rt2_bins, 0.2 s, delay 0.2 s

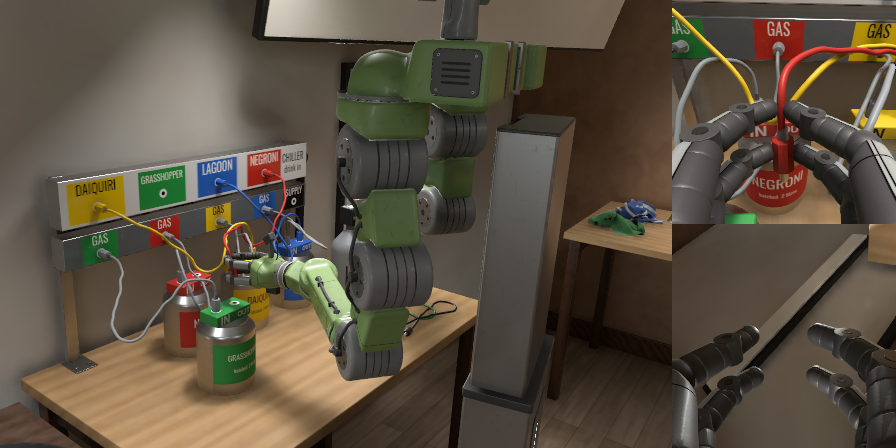R 427 -644 535, 30 -79 -53, 43 61 -66, 35, tips 18 -25 147, 18 25 147, -18 25 146, -18 -25 147. L 538 -90 253, 97 -21 -11, -21 -98 -1, 3, tips 18 6 147, 18 -12 149, -18 -14 146, -18 14 146. Base. Camera -244 1055 767, 40 -87 -28, -90 -43 4

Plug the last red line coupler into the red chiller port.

0 128 128 128 128 128 128 185 128 128 128 128 128 128 128 128 128 128 128 128 144 125 127 127 123 128 255 128 128 128 128 128 128 128 128 128 128 128 128 128 128 128
